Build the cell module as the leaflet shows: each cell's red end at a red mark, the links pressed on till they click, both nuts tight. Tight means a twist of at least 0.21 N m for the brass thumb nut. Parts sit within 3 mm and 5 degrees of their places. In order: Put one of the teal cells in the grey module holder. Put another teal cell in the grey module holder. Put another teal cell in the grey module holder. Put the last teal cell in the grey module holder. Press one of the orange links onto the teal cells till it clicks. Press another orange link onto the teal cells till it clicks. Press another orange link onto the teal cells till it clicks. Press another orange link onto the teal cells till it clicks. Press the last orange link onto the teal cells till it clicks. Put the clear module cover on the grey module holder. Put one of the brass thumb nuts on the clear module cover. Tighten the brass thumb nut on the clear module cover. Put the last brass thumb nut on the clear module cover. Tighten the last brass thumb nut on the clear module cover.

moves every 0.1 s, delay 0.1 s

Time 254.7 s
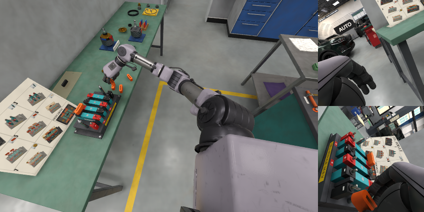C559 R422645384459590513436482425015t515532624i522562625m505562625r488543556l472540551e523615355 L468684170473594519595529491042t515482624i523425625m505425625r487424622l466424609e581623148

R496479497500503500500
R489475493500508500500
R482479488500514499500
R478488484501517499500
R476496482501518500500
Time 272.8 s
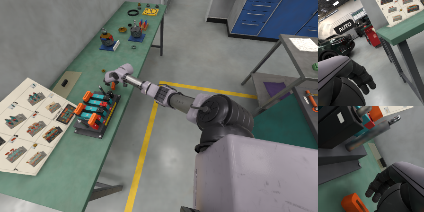C559 R411674404475590536404481481032t515523624i523570625m505570625r489540566l473538559e506626340 L468684170473594519595529491042t515482624i523425625m505425625r487424622l466424609e581623148

R500512500t500506500i500496500m500495500
R500510500t500509500i499493500m500492500
Rt500505500i499490500m500490500
R500502500t500505500i500496500m500495500
Rt500499500i500496500m500501500
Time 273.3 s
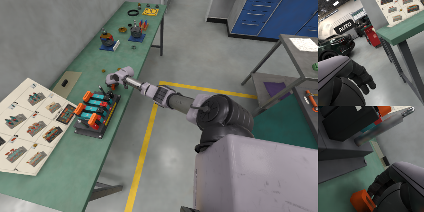C559 R411678404475590536404481481018t514529625i522563625m505562626r489540566l473538559e505627339 L468684170473594519595529491042t515482624i523425625m505425625r487424622l466424609e581623148

Rt501508498i500498499m500497499
Rt502519493i499492497m500491496r500501498l500500498
Rt504529488i499487495m500486494r500500497
Rt504530487i499486495m500485493r500500497l500500497
R500499500t504529488i499485495r500500497
R500497500r500500497l500500498
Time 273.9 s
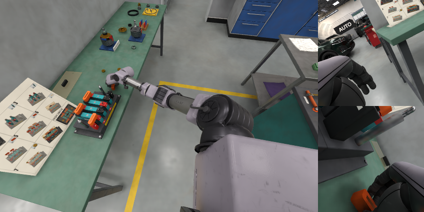C559 R411678404475590536404481481015t515532624i522562625m505562625r489540563l473538557e505627339 L468684170473594519595529491042t515482624i523425625m505425625r487424622l466424609e581623148

R500494500r500500497l500500498
R499489501t504528489i499486495r500501497l500500498
R499485501
R500482501t503526489i499487495m500487494r500501498l500501498
R501483500t503525490r500501498l500501498
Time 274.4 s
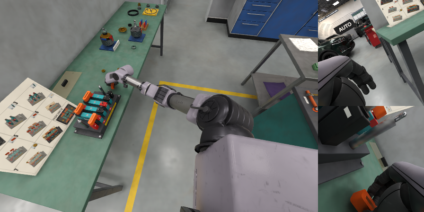C559 R411674404475590536404481481015t515532624i522562625m505561625r488541558l473538554e506626340 L468684170473594519595529491042t515482624i523425625m505425625r487424622l466424609e581623148

R500490500t503524491i499488496m500488495
Rr500501499l500501498
Rr500501499
hold
R500498500
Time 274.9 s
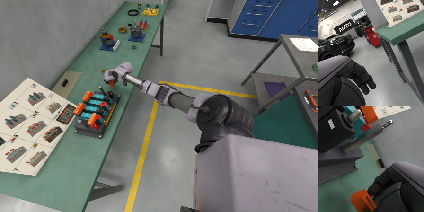C559 R411670404475590536404481481015t514532624i522562625m505561625r488543556l472539551e507626341 L468684170473594519595529491042t515482624i523425625m505425625r487424622l466424609e581623148

R500489500t503523492i499489496l500501500
R500477500
R500464499m500489495
R500456495
R500455485500502500500
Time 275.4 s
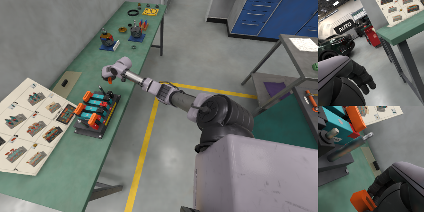C559 R411658403475590536404481481015t514532624i522561625m505561625r488543556l472540551e509625343 L468684170473594519595529491042t515482624i523425625m505425625r487424622l466424609e581623148

R500458474500504500500
R500467462499506499500
R500474454499507499500
R500483450500507499500
R499487446500507499500
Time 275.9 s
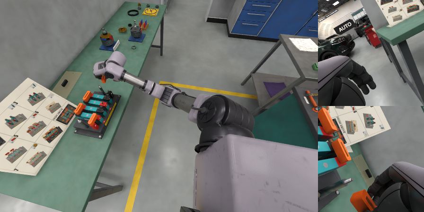C559 R411640386479590538402481490015t514532624i522561625m505561625r488543556l472540551e513629341 L468684170473594519595529491042t515482624i523425625m505425625r487424622l466424609e581623148

R499491445499508499500
R499493446499508499500
R500497446500508498500
R500501447500508498500
R499510452499507498500
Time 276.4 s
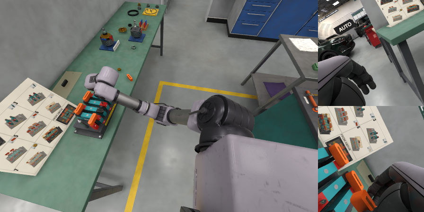C559 R411636358486590541402483505015t514532624i522561625m505561625r488543556l472540551e505641320 L468684170473595519595529491042t515482624i523425625m505425625r487424622l466424609e581623148

R499518459499505498500
R499522474500503499500
R500520488
R500512497
hold
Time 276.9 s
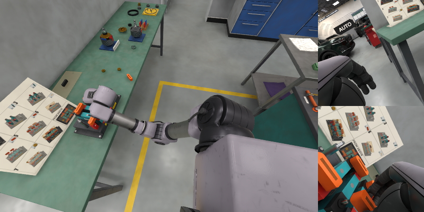C559 R412645343490591541402484511015t514532624i522561625m505561625r488543556l472540551e502647298 L468684169473594519595529491042t515482624i523425625m505425625r487424622l466424609e581623148

hold
hold
R499504499500501498500
R498507499499502497500
R498508499499502498500
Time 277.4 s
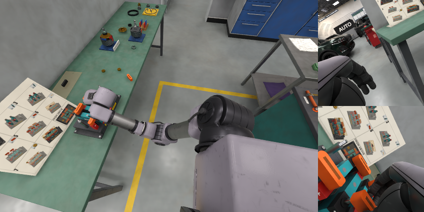C559 R411646343492591541402486512015t514532624i522561625m505561625r488543556l472540551e502647297 L468684170473594519595529491042t515482624i523425625m505425625r487424622l466424609e581623148

R500508501500501499500
R501509501
R500508500
R500509499
R500508499
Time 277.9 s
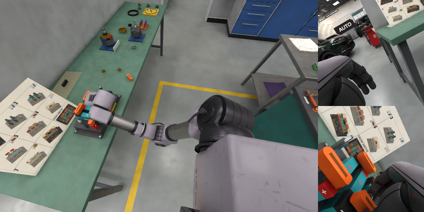C559 R411651343494591541402487514015t514532624i522561625m505561625r488543556l472540551e503648296 L468684170473594519595529491042t515482624i523425625m505425625r487424622l466424609e581623148

R500508500
R500507500
hold
R501504499
R501501499t504525490m500489495
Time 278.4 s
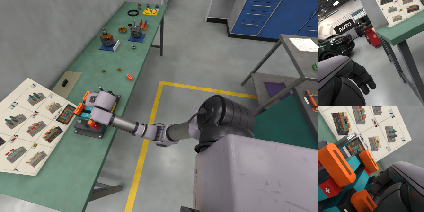C559 R411653343493591541402487514015t514532624i522561625m505561625r488543556l472540551e504648296 L468684170473594519595529491042t515482624i523425625m505425625r487424622l466424609e581623148

R500497499
R500497499
R500497499t504525490i499488496m500487494
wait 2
R500499499t501513496i500494498m500493497
R500500499t499500500i500499500m500499500
Rt500499500i500501500m500501500
hold
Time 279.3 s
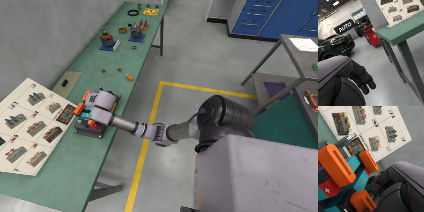C559 R411652343494591541402487514017t514530624i522563625m505562625r488543556l472540551e504648296 L468684170473594519595529491042t515482624i523425625m505425625r487424622l466424609e581623148

R500499500t501500500i500501500m500501500
R500497500i500501500m500501500
R500489500499500501500t500495500i500505500m500505500
R500480500499499503500t500493500i501507500m500507500r500498505l500499504
R501476501496498507500t500494500r500497506l501497505
R502477502494498510500i500502500r500497507l501498506
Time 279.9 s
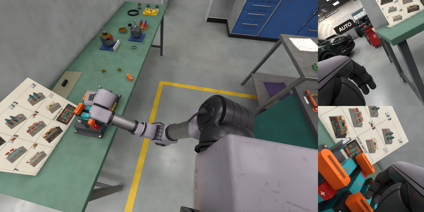C559 R411648343492591540402485513027t515526625i522568625m505568625r488542557l472540552e503648297 L468684170473594519595529491042t515482624i523425625m505425625r487424622l466424609e581623148

R503483502492497513500r500499505l500499504
R502490502491497514500r500500504l500500503
R503495501492497514500l500500502
R502497501493497513500
R502498501494497510500
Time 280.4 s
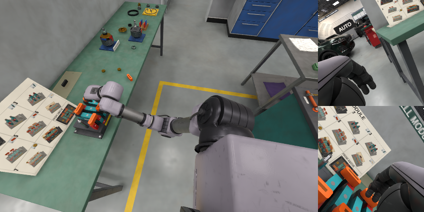C559 R411640343470591527407466512033t515523625i523570625m505571626r489540565l473538559e512649308 L468684170473594519595529491042t515482624i523425625m505425625r487424622l466424609e581623148

R501499501495498507500
R500499500
hold
hold
hold
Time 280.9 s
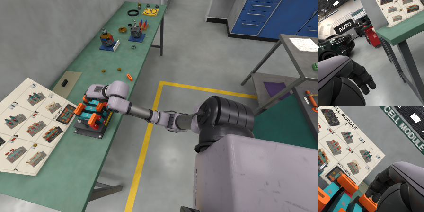C559 R411639343459589520411457512033t515523625i523570625m505571626r489540566l473538559e519649313 L468684170473594519595529491042t515482624i523425625m505425625r487424622l466424609e581623148

B500499500
B500490499
B501476498
B501461497
B501451496
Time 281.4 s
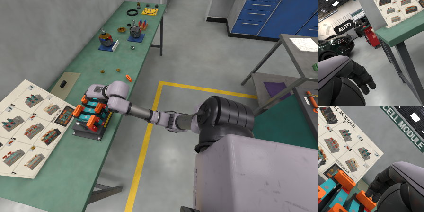C559 R411639342459589520411457512033t515523625i523570625m505571626r489540566l473538559e519649312 L468684169473595519595529491042t515482624i523425625m505425625r487424622l466424609e581623146

B501451496
B501459496
B500474498
hold
hold
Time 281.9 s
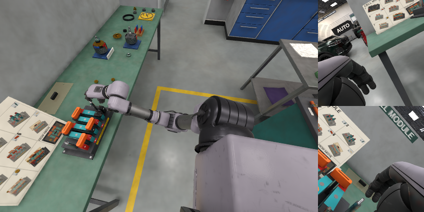C559 R411639343459589520411457512033t515523625i523570625m505571626r489540566l473538559e519649312 L468684170473594519595529491042t515482624i523425625m505425625r487424622l466424609e581623147

hold
R500500500500500501500
hold
hold
hold
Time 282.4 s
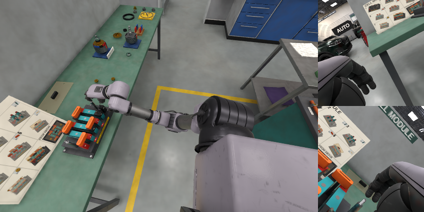C559 R411639343459589520411456512033t515523625i523570625m505571626r489540566l473538559e520649314 L468684170473594519595529491042t515482624i523425625m505425625r487424622l466424609e581623148

hold
hold
R504503510502496499500
R508507520504492497500
R512511530507489496500
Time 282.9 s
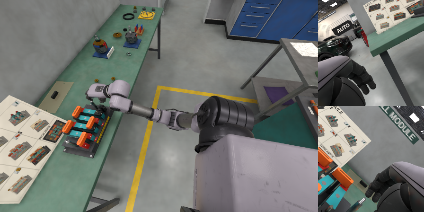C559 R412640345459589520410457507033t515523625i523570625m505571626r489540566l473538559e521648316 L468684169473594519595529491042t515482624i523425625m505425625r487424622l466424609e581623148

R513513535509488496500
R514514536511487495500
R515515538511486494500
R515515539511485494500
R515514540510485494500
